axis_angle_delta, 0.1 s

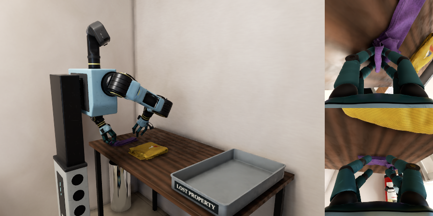R 407 140 96, -12 48 -87, -97 -26 0, 30, tips 18 -23 131, 19 23 131, -19 23 131, -19 -23 131. L 276 277 23, 34 -40 -85, 55 -65 52, 4, tips 19 9 132, 19 -12 132, -19 -11 132, -19 9 132. Base. Camera -429 -1134 562, 63 76 -18, 77 -64 0

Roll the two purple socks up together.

right position: 0.0 0.0 0.0; gripper: 2.9; thumb: 0.0 0.0 0.0; index: 0.0 0.0 0.0; ring: 0.0 0.0 0.0
left position: 0.2 -0.1 0.3; rotation: 0.57 0.69 0.45 3.3; gripper: 0.0; thumb: 0.0 -1.2 -0.6; index: 0.0 1.8 -0.8; middle: 0.0 1.8 -0.8; ring: 0.0 -1.7 -0.8
